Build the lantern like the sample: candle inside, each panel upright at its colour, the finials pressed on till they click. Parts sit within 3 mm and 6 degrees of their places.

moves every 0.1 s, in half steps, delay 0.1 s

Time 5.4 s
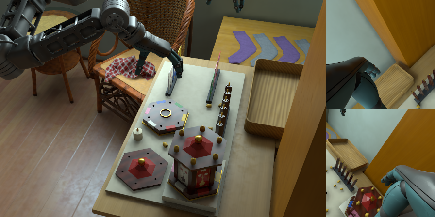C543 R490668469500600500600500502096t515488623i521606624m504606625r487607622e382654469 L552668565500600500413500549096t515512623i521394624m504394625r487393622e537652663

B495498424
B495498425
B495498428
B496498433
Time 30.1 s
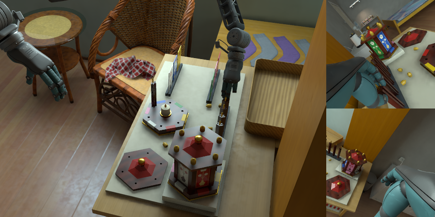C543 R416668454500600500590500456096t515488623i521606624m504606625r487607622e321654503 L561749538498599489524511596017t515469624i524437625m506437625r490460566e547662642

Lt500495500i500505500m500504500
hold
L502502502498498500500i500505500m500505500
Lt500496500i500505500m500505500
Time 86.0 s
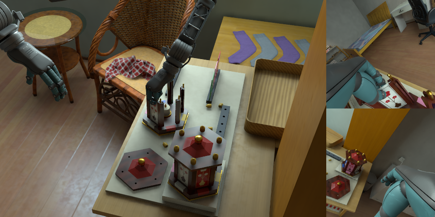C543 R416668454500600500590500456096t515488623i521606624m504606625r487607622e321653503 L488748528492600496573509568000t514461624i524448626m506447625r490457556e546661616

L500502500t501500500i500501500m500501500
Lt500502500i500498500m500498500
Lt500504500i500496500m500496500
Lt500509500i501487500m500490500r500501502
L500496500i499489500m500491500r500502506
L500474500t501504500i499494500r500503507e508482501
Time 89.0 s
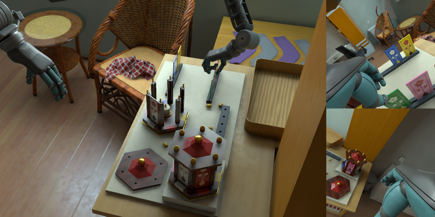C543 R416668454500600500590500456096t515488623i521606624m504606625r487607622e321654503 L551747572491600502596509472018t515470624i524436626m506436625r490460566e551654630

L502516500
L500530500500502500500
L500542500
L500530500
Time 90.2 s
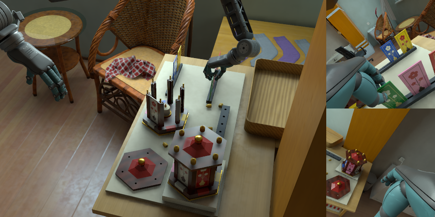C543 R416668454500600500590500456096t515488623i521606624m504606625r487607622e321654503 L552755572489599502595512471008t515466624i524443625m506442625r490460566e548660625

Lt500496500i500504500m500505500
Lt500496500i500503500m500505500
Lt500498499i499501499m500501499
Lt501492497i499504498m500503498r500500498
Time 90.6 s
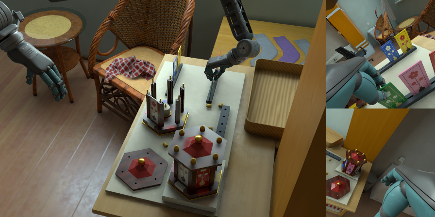C543 R416668454500600500590500456096t515488623i521606624m504606625r487607622e321654503 L552755572489599502595512471001t515463625i524447626m506447626r490460566e548660625

Lt501485494i498506497m500505496r500500497
L500498500t502484494i498507497m500506496r500500497
L500488500i498508497m499507497r500500497
L500476498r500500497
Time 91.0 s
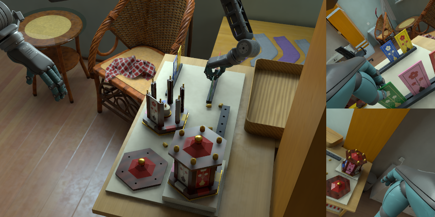C543 R416668454500600500590500456096t515488623i521606624m504606625r487607622e321654503 L551755572489599502595512471000t515461623i523447625m507447624r490460563e548660625

L502470498t501486495m499506497r500500497
L500468498500498500500r500500497
L494462499500494500500
L484452497500488500500r500499498
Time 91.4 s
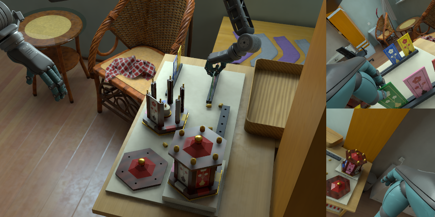C543 R416668454500600500590500456096t515488623i521606624m504606625r487607622e321654503 L551748572489599502595511472000t515461624i524448625m506448624r490460559e550657628

L463442489500472498500e512462547
L440434478500454498500
L424432471500444500500r500499499
L417430464500444500500
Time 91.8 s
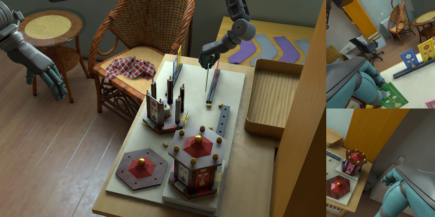C543 R416668454500600500590500456096t515488623i521606624m504606625r487607622e321654503 L542735568490600500599510497000t515461624i524448625m506448624r490459557e552649638

L419426461498446500500
L423424459498448500500r500499499
L428422457500450500500
L430424455500452500500
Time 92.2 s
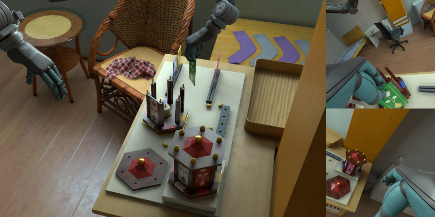C543 R416668454500600500590500456096t515488623i521606624m504606625r487607622e321654503 L525719560492600496593509536000t515461624i524448625m506448624r490458556e551643650

L438436458498454502500
L449452463498458502500e501480508
L466482475500468502500
L483506484500478500500
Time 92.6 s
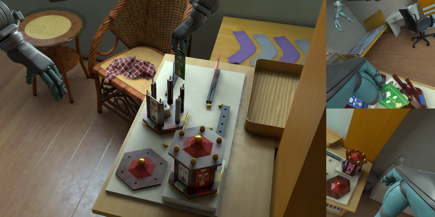C543 R416668454500600500590500456096t515488623i521606624m504606625r487607622e321654503 L512707552494600493577509563000t515461624i524448625m506448624r490457556e551639653

L492512495500488500500
hold
hold
hold
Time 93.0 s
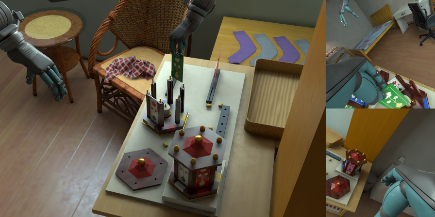C543 R416668454500600500590500456096t515488623i521606624m504606625r487607622e321654503 L511708551495600493572509569000t515461624i524448625m506448624r490457556e551638653

L500502500
L500506500
L498514498502500500500
L498520498
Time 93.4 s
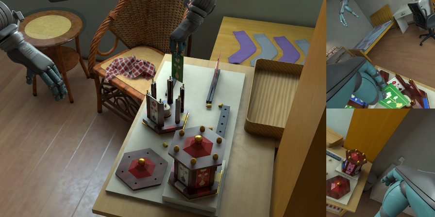C543 R416668454500600500590500456096t515488623i521606624m504606625r487607622e321654503 L511709551495600493572509569000t515461624i524448625m506448624r490457556e551639653

L498522500
L500516502
L500508500
hold
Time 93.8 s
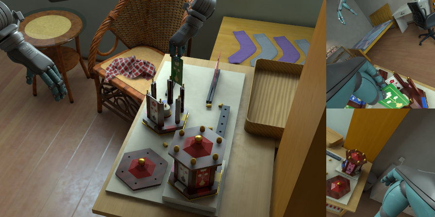C543 R416668454500600500590500456096t515488623i521606624m504606625r487607622e321654503 L511713551494600494572508569000t515461624i524448625m506448624r490457556e552640652

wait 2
L502498498
L502500498502500500500i498508497m500505498
L500504498
L498510500
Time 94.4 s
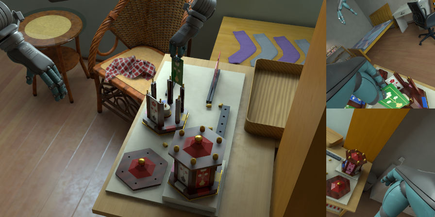C543 R416668454500600500590500456096t515488623i521606624m504606625r487607622e321654503 L511713550494600494572508569000t515461624i524448625m506447624r490457556e552640651

L500514500
L500512500
L500506500
hold
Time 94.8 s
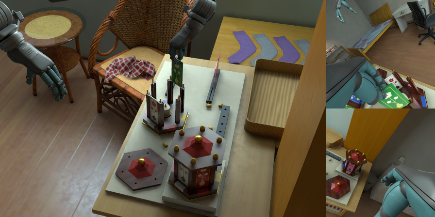C543 R416668454500600500590500456096t515488623i521606624m504606625r487607622e321654503 L511716550494600495572508569000t515461624i524448625m506447625r490457556e552641650

hold
L500526500498496500500
L500554502498494500500
L500564502498496500500
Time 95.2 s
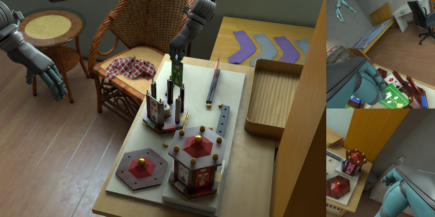C543 R416668454500600500590500456096t515488623i521606624m504606625r487607622e321654503 L511718550494600494571508570000t515461624i524448625m506447625r490457556e552642650

L500562500
L500562500
L500564502
L500564502
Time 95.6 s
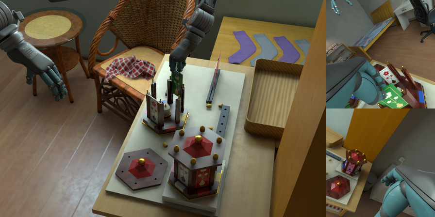C543 R416668454500600500590500456096t515488623i521606624m504606625r487607622e321654503 L511732550494600493570509571000t515461624i524448625m506447625r490457556e551647647

L500560500
L500546500e498516482
L500532500
L500514500
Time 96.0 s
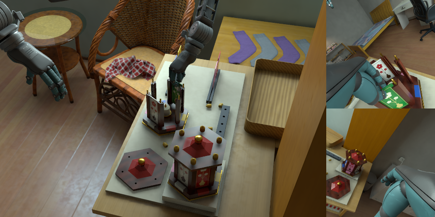C543 R416668454500600500590500456096t515488623i521606624m504606625r487607622e321654503 L511745550494600493570509571000t515461624i524448625m506447625r490457556e550652643

hold
hold
L502500500
hold
Lt502489496i498506497m500504498
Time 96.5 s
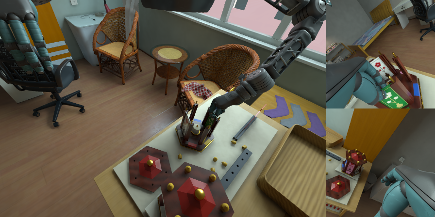C546 R435542331500600500554500416096t515488623i521606624m504606625r487607622e379528422 L566621363492600497597509524000t515461624i524448625m506447625r490457556e648527421

L500502500t500496499i499502499m500502499
Lt500501500i500499500m500499500
Lt500503500i501497500m500497500
Lt500505500i500495500m500495500
Lt500509500i500490500m500491500r500502504
L500496500t500506500r500503506
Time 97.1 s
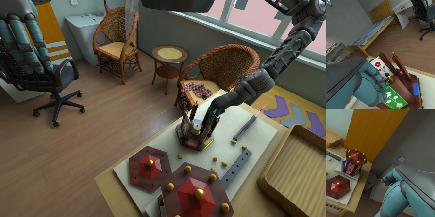C546 R435542331500600500554500416096t515488623i521606624m504606625r487607622e379528422 L566621363492600497597509524007t515465624i523444625m506443625r490457556e648527421

L500474500i500495500r500502508
L500448500
L504430503500504500500r500500504
L508426512500512500500
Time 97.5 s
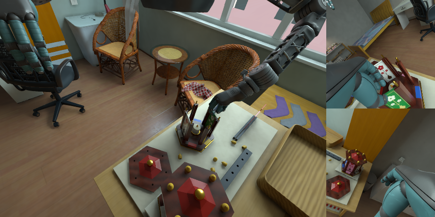C546 R435542331500600500554500416096t515488623i521606624m504606625r487607622e379528422 L566614363492600497597509524018t515470624i523437625m506437625r490460564e649525423

L518438527500524500500
L528456542502536499500
L539484561502548499500
L548508574500558500500
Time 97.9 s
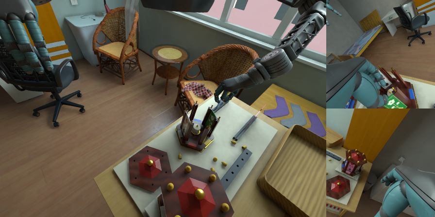C546 R435542331500600500554500416096t515488623i521606624m504606625r487607622e379528422 L571602371492600498600508503018t515470624i523437625m506437625r490460566e653519429

L555532584503564501500
L556546586503566501500
L556552586502568499500e499506503
L556556586502564499500e500502500
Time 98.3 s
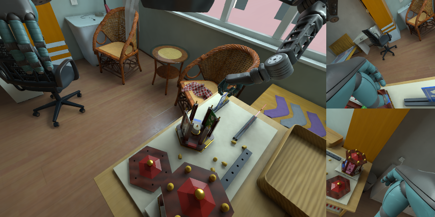C546 R435542331500600500554500416096t515488623i521606624m504606625r487607622e379528422 L583609389491600503590509457018t515470624i523437625m506437625r490460566e655518434

L552552582503554501500
L546546575503542501500
L536532558504524503500
L523518538
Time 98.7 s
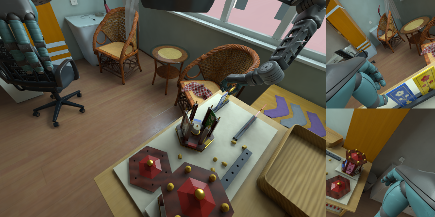C546 R435542331500600500554500416096t515488623i521606624m504606625r487607622e379528422 L593619406492599507568510428018t515470624i523437625m506437625r490460566e655519435

L511508517
L503502505502500499500
hold
hold
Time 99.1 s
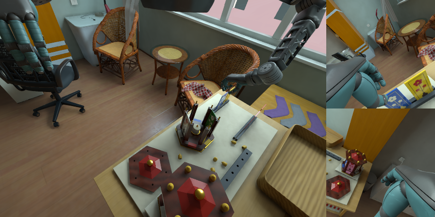C546 R435542331500600500554500416096t515488623i521606624m504606625r487607622e379528422 L596621409492599508567512427018t515470624i523437625m506437625r490460566e655518437

L500510500
L500524500500502500500
L500538500
L500544500
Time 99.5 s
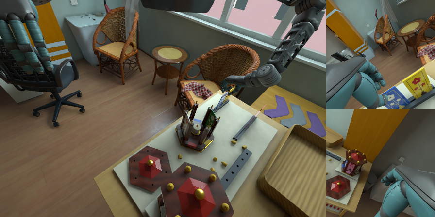C546 R435542331500600500554500416096t515488623i521606624m504606625r487607622e379528422 L596624409492599508566512426018t515470624i523437625m506437625r490460566e655520436

L498530501
hold
hold
hold
L500500500498498501500t500497500i500503500m500504500
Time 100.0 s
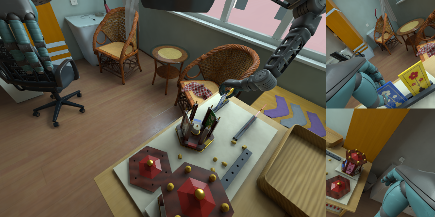C546 R435542331500600500554500416096t515488623i521606624m504606625r487607622e379528422 L596630409492599508566512426018t515470624i523437625m506437625r490460566e654523434

L500502500
Lt500497500i500503500m500505500
Lt500497500i500504500m500505500
Lm500505500
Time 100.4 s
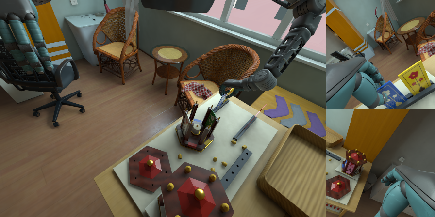C546 R435542331500600500554500416096t515488623i521606624m504606625r487607622e379528422 L596630409491599508567511427012t515467624i523440625m506441625r490460566e654523434

Lt500497500i500504500m500505500
Li500504500m500505500
Lt500497500i500504500m500504500
Lt500499501i500504500m500501500
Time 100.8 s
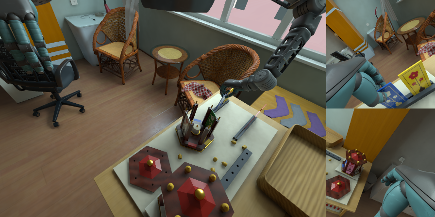C546 R435542331500600500554500416096t515488623i521606624m504606625r487607622e379528422 L596630409491599508567511427004t515464624i524444625m506447625r490460566e654523434

L500498500t500501500i500502500m500501499
L500488500t501495498i499501499m499504498r500500499
L499476498t501488496i499504498m499507497r500500497
L501472497t501484494i499506497m499508496
